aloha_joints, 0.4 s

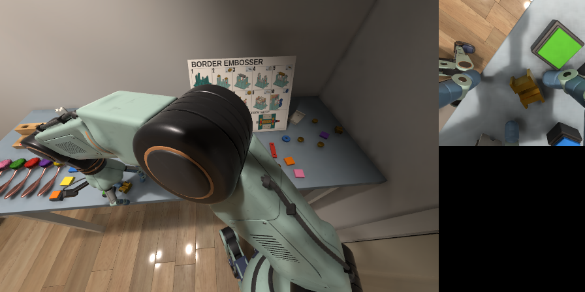R joints -51 30 77 -11 71 63, 357 415 19, -6 -8 -99, 99 -14 -5, 76, tips 0 -47 147, 39 23 146, -40 23 147. Torso joints 72. Base. Camera 76 184 508, 57 -20 -80, -34 -94 0
[-0.892, 0.518, 1.345, -0.194, 1.242, 1.104, 0.54, 0.000, -0.047, 0.147, 0.039, 0.023, 0.146, -0.040, 0.023, 0.147, 0.072, 0.000, 0.000, 0.000]

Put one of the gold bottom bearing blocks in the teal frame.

[-0.890, 0.529, 1.344, -0.195, 1.239, 1.104, 0.47, 0.000, -0.042, 0.147, 0.035, 0.021, 0.147, -0.036, 0.020, 0.147, 0.071, 0.000, 0.000, 0.000]
